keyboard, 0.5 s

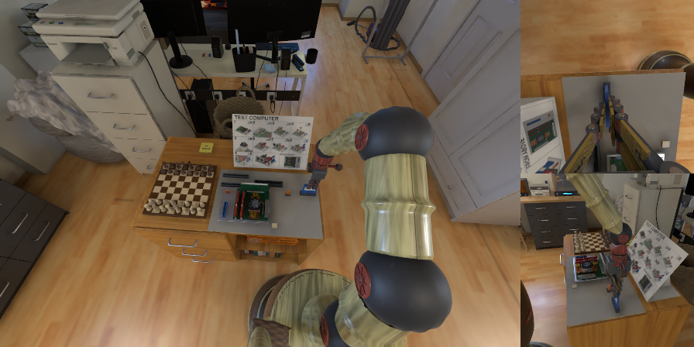R 253 857 495, 1 100 -1, -7 0 -100, 6. Camera 965, 0 84 55, 100 0 0

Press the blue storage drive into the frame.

> a25 r45 s6 e3 x6
